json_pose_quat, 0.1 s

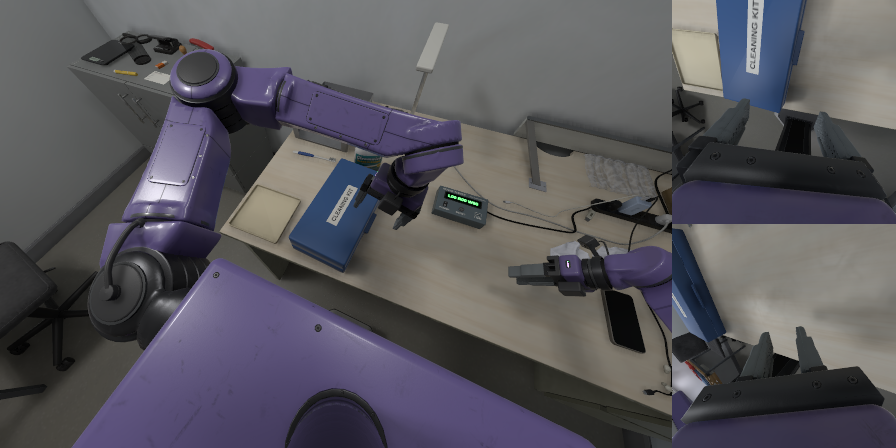R 449 -338 120, -6 56 -83, 7 -82 -56, 34. L 388 50 262, 1 21 -98, -3 -98 -21, 92. Base. Head 25 62. Camera 109 27 698, 43 20 -88, 42 -91 0
{"right": {"position": [0.449, -0.338, 0.120], "rotation": [0.295, -0.954, -0.044, 0.016], "gripper": 0.034}, "left": {"position": [0.388, 0.050, 0.262], "rotation": [0.104, -0.994, 0.017, -0.001], "gripper": 0.092}, "base": [0.000, 0.000, 0.000], "head": [0.435, 1.082]}

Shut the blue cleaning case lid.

{"done": true}
